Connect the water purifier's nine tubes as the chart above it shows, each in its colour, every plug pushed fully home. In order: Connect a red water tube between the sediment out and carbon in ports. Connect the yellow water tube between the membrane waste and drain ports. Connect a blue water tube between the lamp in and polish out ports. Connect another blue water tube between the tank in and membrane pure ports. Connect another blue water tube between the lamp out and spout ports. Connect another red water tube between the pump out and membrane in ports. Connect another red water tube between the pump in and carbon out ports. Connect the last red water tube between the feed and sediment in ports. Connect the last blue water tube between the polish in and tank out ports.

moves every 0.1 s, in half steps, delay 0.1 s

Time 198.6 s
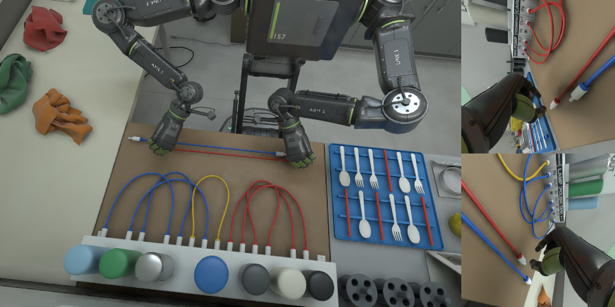C566 R444690338436577504494500400010t515529625i515565626m506544574r490540566l478539559e421627407 L567690328564576494508501600010t515471624i515435625m507457574r491460566l478461559e605624335

R498500505 Le496498500
hold
hold
hold
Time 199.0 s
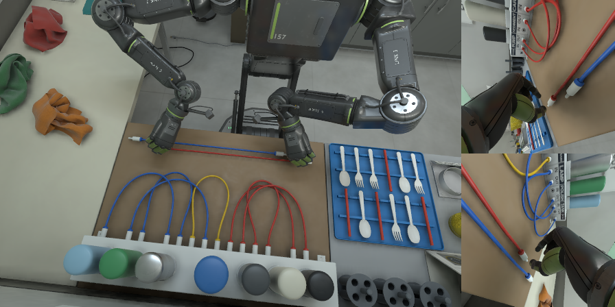C566 R442692340436577504494500400010t515529625i515565626m506544574r490540566l478539559e420627409 L567691330565576495508500600010t515471624i515435625m507457574r491460566l478461559e605624335

hold
R504496500 L503500501
hold
R504498500
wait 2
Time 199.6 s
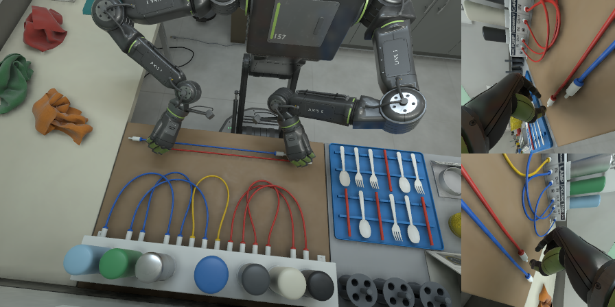C566 R442692340436577504494500400010t515529625i515565626m506544574r490540566l478539559e420627409 L567692330565576495508500600010t515471624i515435625m507457574r491460566l478461559e605624335

R505504502500504500500 L503508501
R508512503 L504516503499500503500e494500501
R507514501500504500500 L504516503e493492499
R505514502498504501500 L503512501501500502500e487488500
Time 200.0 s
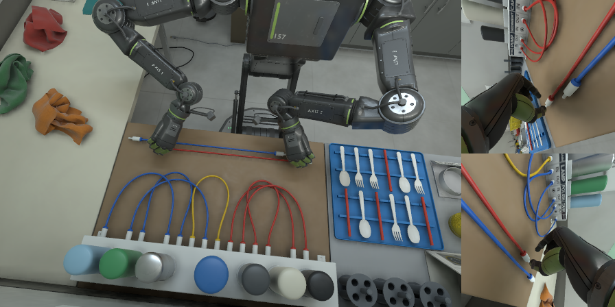C566 R443693340436577505492500400010t515529625i515565626m506544574r490540566l478539559e421628407 L568694330564576495508500600010t515471624i515435625m507457574r491460566l478461559e604625335

R505516502 L503516501
R504518503 L501518502
R504516503 L502518504
R503514501 L503514501
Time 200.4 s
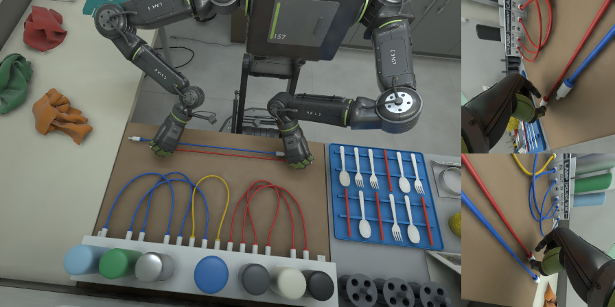C566 R444697340436577506490500400011t515529625i515565626m506544574r490540566l478539559e422631406 L568697330564577495508500600010t515471624i515435625m507457574r491460566l478461559e603624335

L503506501
hold
Rt501501500i500499500 Lt501496499i501504499
Lt501489497i502510497m500500497r499500497l501500498
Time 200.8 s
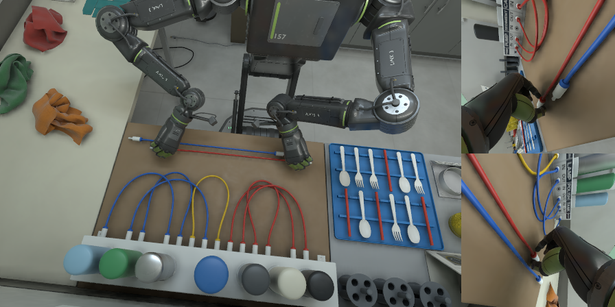C566 R444699340436577506490499400011t514529624i515565626m506544574r490540566l478539559e422632405 L568699330564577495508500600010t515471624i515436625m507457574r491460566l478461559e602626335

Lt502483495i503516495
Rt501506500i501494500 L502502504t502479493i503521492m500500497r500500497l501500497
R502502504 Lt502479491i504522490m500500497r500500497
Rt501506500i501493500 L502502504t502478491i504523490m500500497l501500498
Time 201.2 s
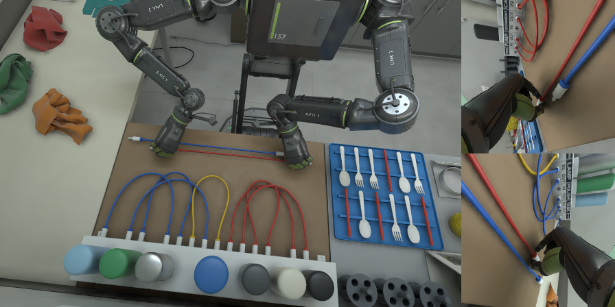C566 R444699340436577506490499400009t514530625i515564626m506544574r490540566l478539559e422632405 L568699330564577495508500600001t516464622i516440624m507456571r490460563l479461557e602626335

Rt501505500i501492500 Li505524490m500500497r500500497l500500498
Rt500505500i501491499 Li504523490m500500497l500500498
Rt501506498i502490497r500500499 Li503524489m500500497r500499497l500500498
Rt502517493i504480491m500500497r500500497l501500498
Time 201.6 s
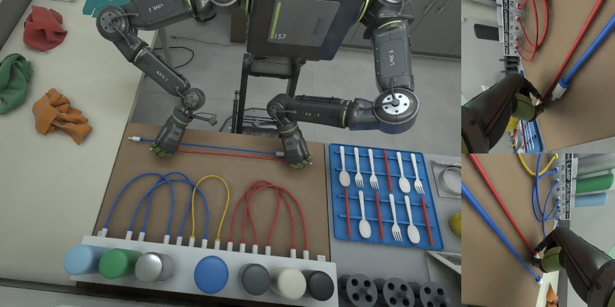C566 R444699340436576505491499400003t515535625i515561627m506544574r490540566l478539559e422632405 L568699330564577495508500600001t515464623i516441624m507456567r490460560l479461554e602626335

Rt504527488i506471486 Lt503478491i504523490m500500497r500499498l500499498
Rt504528487i506470485m500500497r500500497l501500497 L501504502
Ri506470485m500500497r500500497
Rt503527488m500500497r500500497l501500498 Lm500499499r500499499l500499499
